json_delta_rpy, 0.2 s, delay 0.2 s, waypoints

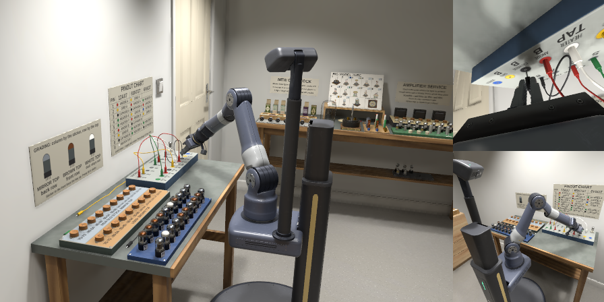R 545 -392 84, 68 -26 -69, 35 94 -1, 10. Base. Camera -168 1675 767, 21 -93 -29, -97 -23 3

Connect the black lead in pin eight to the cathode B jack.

{"arm": {"position": {"x": 0.4, "y": 0.2, "z": -11.1}, "grip": 0.00}, "base": {"forward": 0.3, "left": 0.2, "turn_left": 0.0}}
